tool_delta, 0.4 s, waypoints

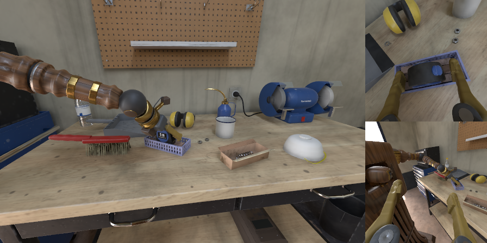R 267 -3 94, -94 7 35, 34 41 85, 100. L -66 236 515, 32 72 62, 89 0 -46, 97. Camera 294, 0 34 94, 100 1 0

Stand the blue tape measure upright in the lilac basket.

R500500500500500500500 L511500477501498500500
